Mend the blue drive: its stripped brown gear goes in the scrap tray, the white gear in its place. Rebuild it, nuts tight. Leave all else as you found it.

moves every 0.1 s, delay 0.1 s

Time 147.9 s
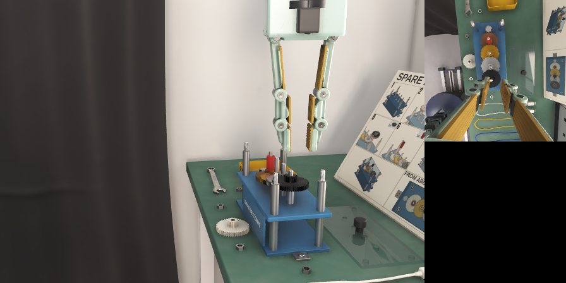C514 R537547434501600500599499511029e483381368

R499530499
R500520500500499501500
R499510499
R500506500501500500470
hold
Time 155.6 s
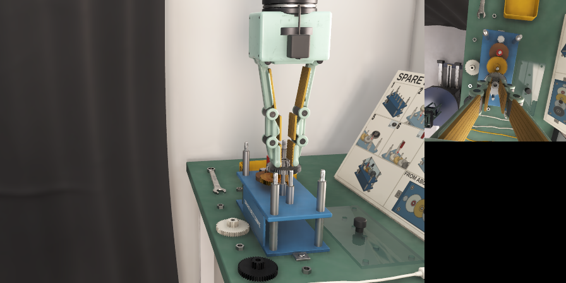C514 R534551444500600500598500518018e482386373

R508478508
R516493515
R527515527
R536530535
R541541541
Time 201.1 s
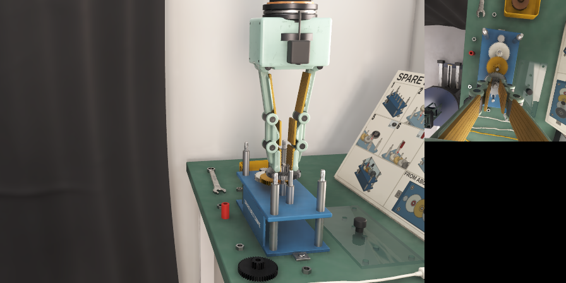C514 R534557444500600500598500518018e485390377

R500505500
R500505500
R500505500
R500504500
R500503500
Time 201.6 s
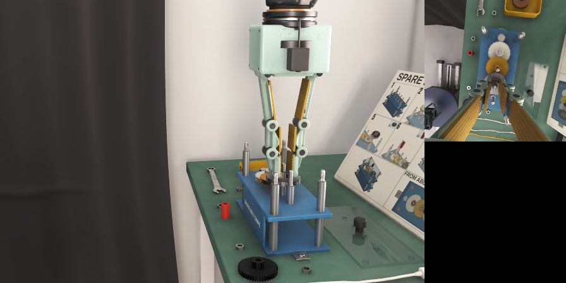C514 R534560444500600500598500518018e485392378

R500502500500500500511
hold
hold
hold
hold
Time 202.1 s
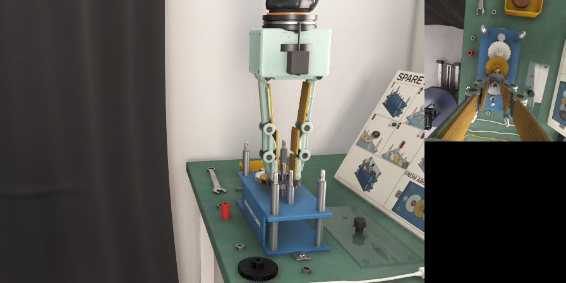C514 R534561444500600500598500518029e486392378

hold
R499492500
R499482500
R500468499
R500461498
R497464491
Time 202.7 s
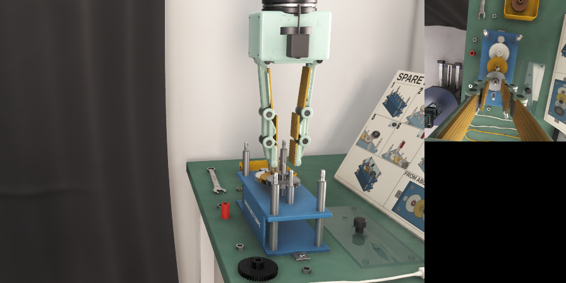C514 R534550444500600500598500518029e482386373

R492474482
R487488468
R483496457
R481501450
R480505448
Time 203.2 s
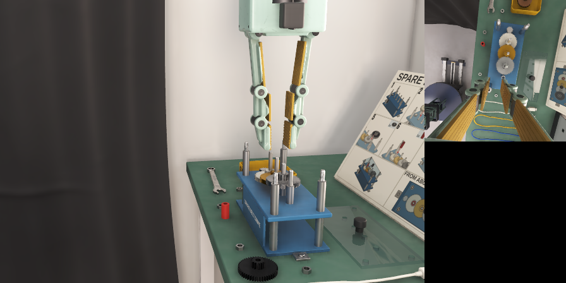C514 R528543427501600501598499518029e477373361

R481517452
R484529459
R489542471
R493546483
R496548492
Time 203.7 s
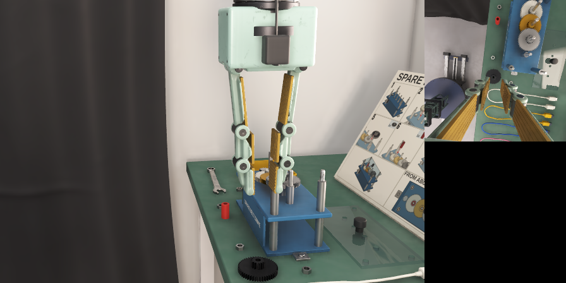C514 R521559408500600501598500518029e480374360

R499545498
R500536500
R500525500
R500511500
R500503500
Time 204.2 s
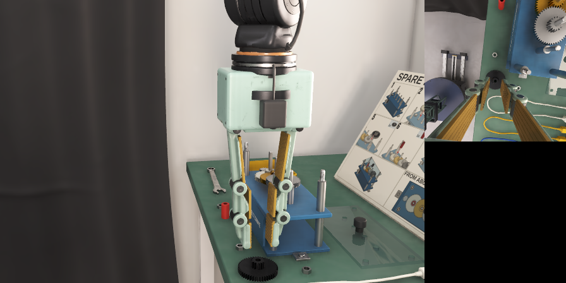C514 R520575408500600500598501518029e487385368

hold
hold
R500509500
R500518500
R500521500
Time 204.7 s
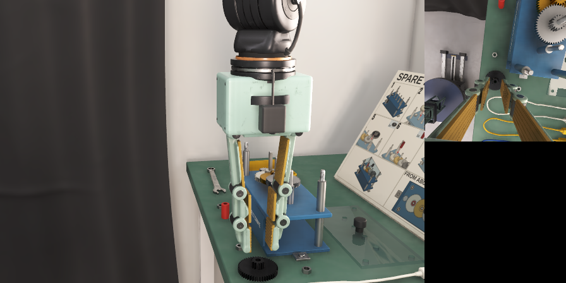C514 R520579408500600500598500518029e489387370

R500516500
R499510499
R500507500
hold
hold
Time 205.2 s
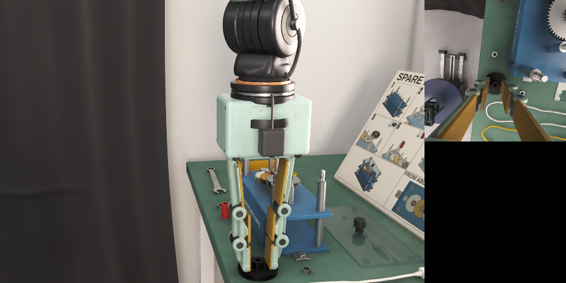C514 R520584408500600500598500518029e491391372

R500500500500500500471
hold
hold
hold
hold
hold
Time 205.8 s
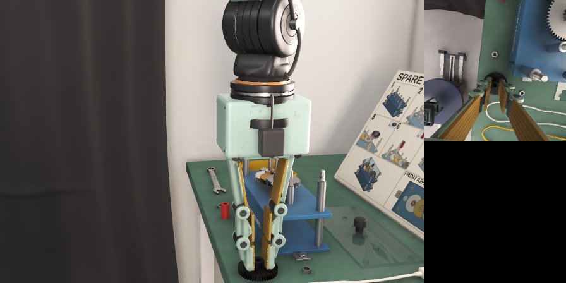C514 R520584408500600500598500518018e491391372

R500492500
R500482500
R500467500
R500457500
R500452500500500500500
R500451500
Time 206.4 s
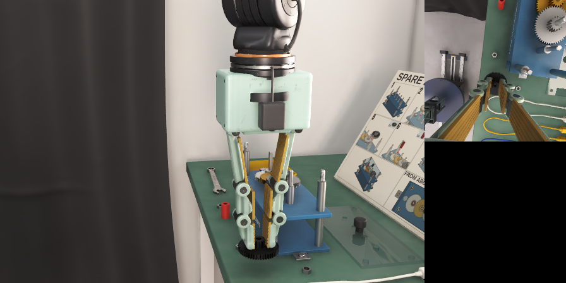C514 R520570408500600500598500518018e484379364

R501452502
R503452505
R509456514
R516463526
R523477538
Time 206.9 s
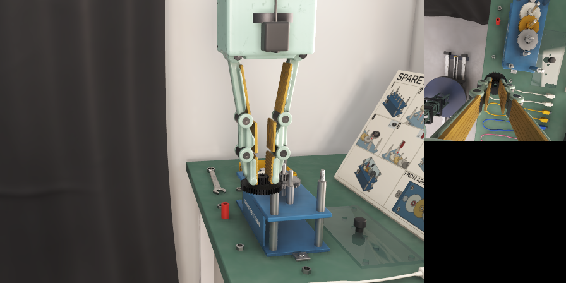C514 R523545411501600501598499518018e475368355

R528491547
R528507546
R524518539
R516523526
R509521515
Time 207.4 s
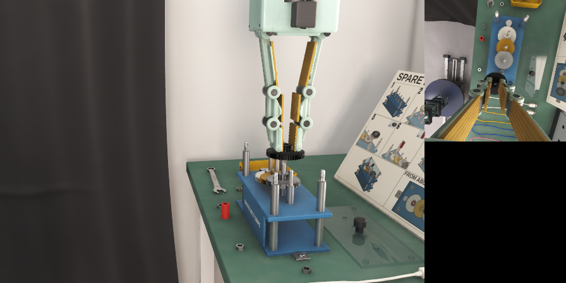C514 R535545432499600498598502518018e483381367

R504512505
hold
hold
hold
R500501501
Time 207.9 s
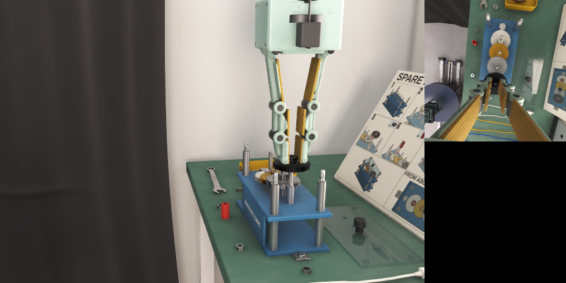C514 R536550434500600500598500518018e484382368

R500502501
R500504500
R500505500
R500505500
R500505500
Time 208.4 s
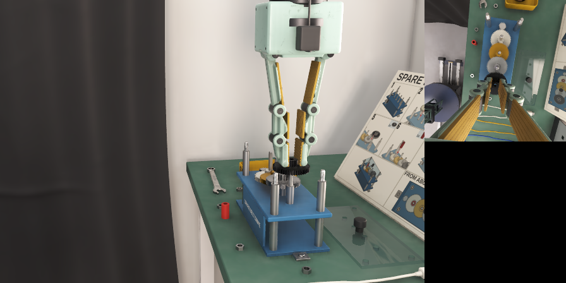C514 R536552434500600500598500518018e484383369

R500506500
R500506500
R500505500
R500505500
R500505500
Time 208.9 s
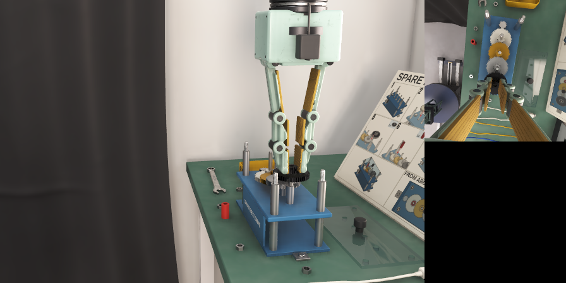C514 R536555434500600500598500518018e485385370

R500505500
R500504500
R500505500
R500505500
R500503500
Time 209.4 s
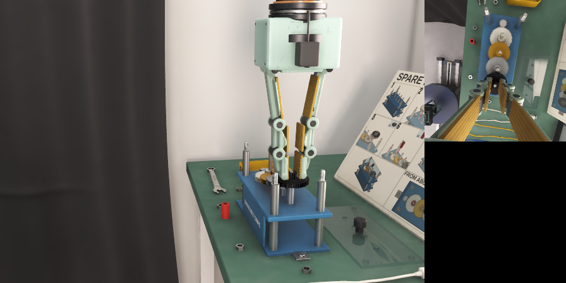C514 R536558434500600500598500518018e486387371

R500502500500500500511
hold
hold
hold
hold
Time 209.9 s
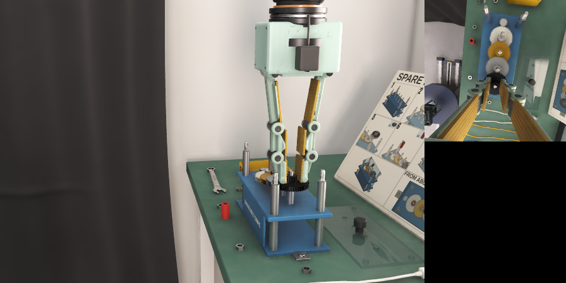C514 R536558434500600500598500518029e486387372

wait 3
R500492500
R500483500500501500500
R499472500500506500500
R498469501500513500500
R494477505500524500500
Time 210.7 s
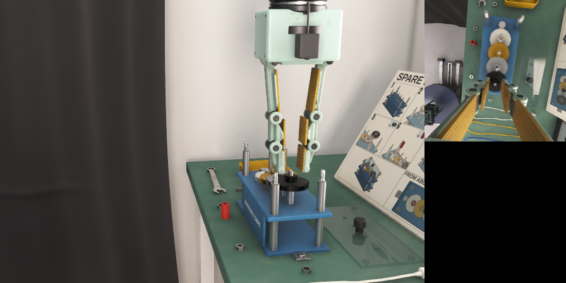C514 R536550434500600500599500512029e483382368

R489489510500534500500
R481499517499538501500
R475500522499537501500
R470504525500536500500
R468512527500536500500
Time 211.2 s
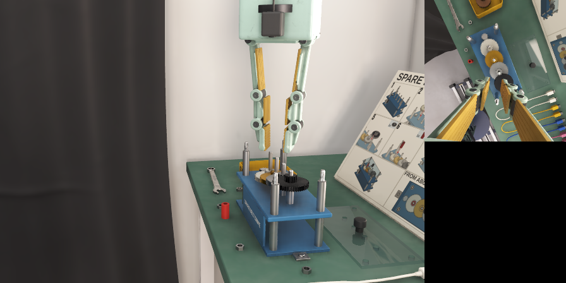C514 R527546442500600500589500454029e476381372

R467522528500536500500
R469532528501537501500
R471540524501537500500
R478545519501536500500
R484545513502532500500
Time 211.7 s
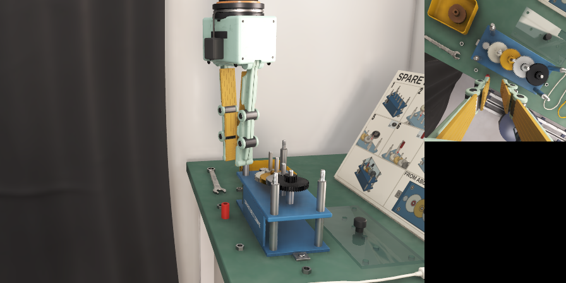C514 R511561455501600498541498409029e471392387

R492535507502520501500
R498523502502508501500
R501510499
R501503499
hold
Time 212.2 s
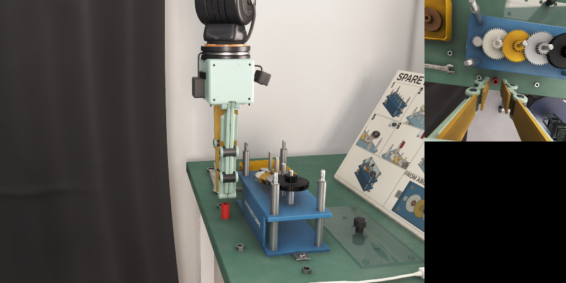C514 R508574457500600499518499402029e473398392

hold
R500509500
R500518499
R500522500
R500517500
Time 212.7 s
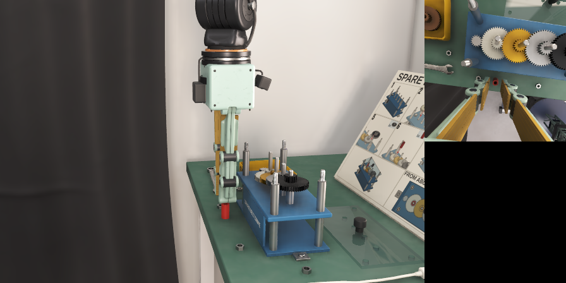C514 R508579457500600500518500402029e474402394

R500510500
R500506500
hold
hold
R500500500500500500471
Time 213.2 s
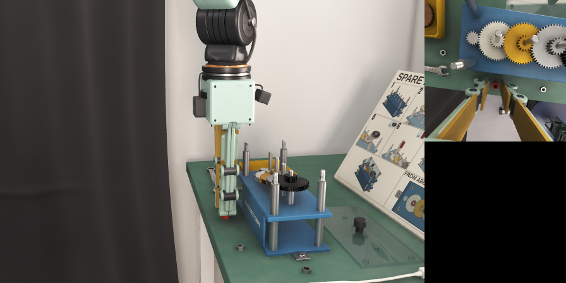C514 R508583457500600500518500402029e475404395

hold
hold
hold
hold
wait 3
R500492500
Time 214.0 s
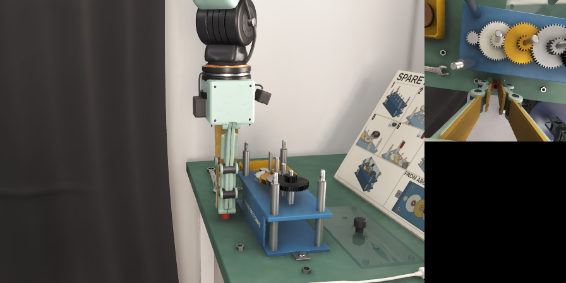C514 R508583457500600500518500402015e475404395

R500482500
R500468499
R502458500
R509453502
R517451505
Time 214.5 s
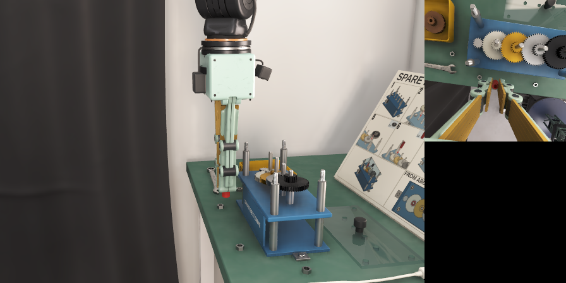C514 R510566457501600501518501402015e472393388

R530453509
R539454512
R542462512
R537472510
R526488507
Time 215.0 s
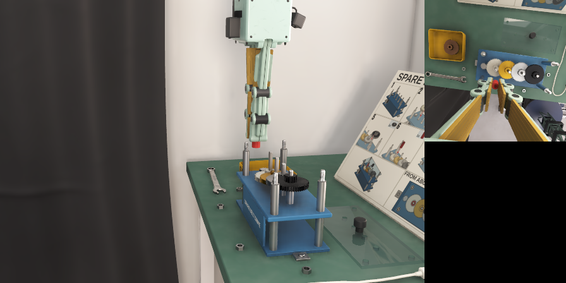C514 R527545462499600500518500402015e477391382

R515501504
R506512502
R502516501
R500512500
hold
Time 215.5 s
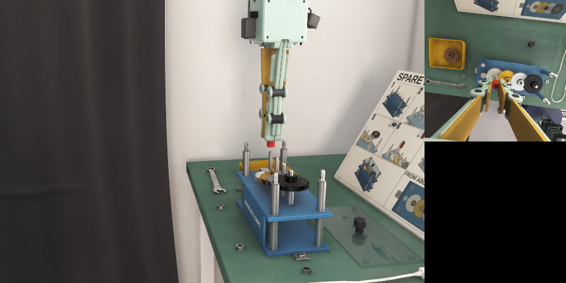C514 R531549464500600499518500402015e480394384

hold
hold
hold
R500502500
R500505500
R500506500
